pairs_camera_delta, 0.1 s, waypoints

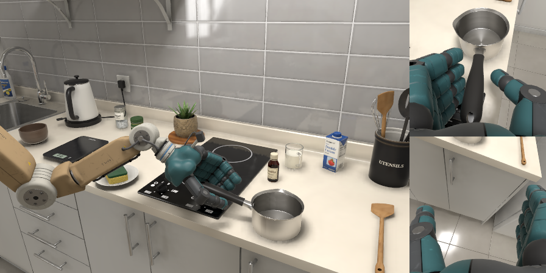R 117 334 536, 38 22 90, 93 -11 -36, 156, tips 0 -96 181, 43 93 184, 14 93 184, -14 93 184, -43 93 184. L 48 158 915, 80 60 5, -24 38 -89, 47, tips 0 38 180, 43 -35 184, 14 -35 184, -14 -35 184, -43 -35 184. Camera 1488, -3 -92 -39

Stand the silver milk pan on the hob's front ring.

R: position x=+0 y=+0 z=+1 rotation rx=+0.0 ry=+0.1 rz=-0.1 | L: position x=+4 y=-17 z=-5 rotation rx=-0.1 ry=-0.2 rz=-0.5 grip=+1 thumb thumb_x=+0 thumb_y=+1 thumb_z=+0 index index_x=+0 index_y=+0 index_z=+0 middle middle_x=+0 middle_y=-1 middle_z=+0 ring ring_x=+0 ring_y=-1 ring_z=+0 little little_x=+0 little_y=+0 little_z=+0
